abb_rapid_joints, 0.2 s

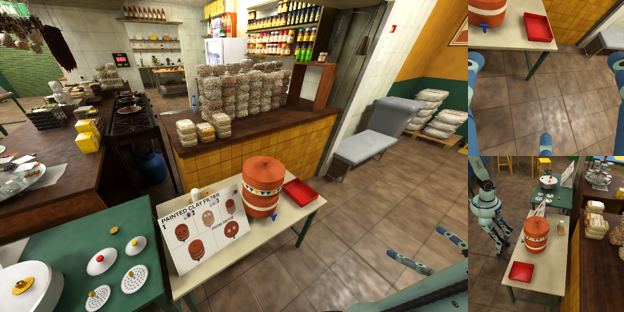R joints 119 9 139 69 68 -51, 25 -359 434, 74 -35 -57, -44 -90 -1, 142, tips 0 -82 147, 71 41 147, -71 41 147. Torso joints 300. Base. Camera 47 180 889, 76 -31 -57, -38 -92 0
MoveAbsJ [119.2,8.7,138.8,69.2,68.5,-50.9], vmax, fine, tool0;
g_MoveTo 142.1;
Set_thumb [0.0,-81.8,146.7];
Set_index [70.7,40.8,146.7];
Set_middle [-70.7,40.7,146.7];
Set_torso [299.8];
Set_base [0.0,0.0,0.0];

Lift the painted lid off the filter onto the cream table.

MoveAbsJ [118.6,8.6,138.8,69.5,68.1,-50.7], vmax, fine, tool0;
Set_base [27.1,-15.6,0.0];
